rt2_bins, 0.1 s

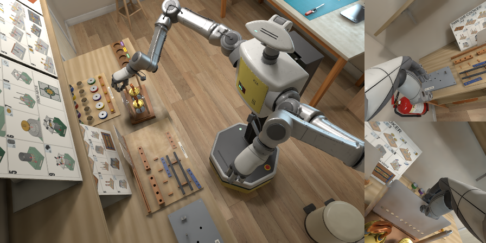R 701 -408 1043, 26 -17 -95, 96 -6 27, 0, tips 18 47 132, 25 60 136, 7 61 137, -11 44 63. L 426 361 1255, 0 0 -100, -96 -27 0, 35, tips 14 -25 134, 26 -77 136, 7 -77 135, -11 -43 71. Base. Camera 659 554 2061, -15 -50 -85, -90 42 -8

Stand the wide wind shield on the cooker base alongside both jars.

0 127 129 127 128 128 128 255 128 128 128 128 128 128 128 128 128 128 128 128 128 128 128 128 128 128 169 128 128 128 128 128 128 128 128 128 128 128 128 128 128 128
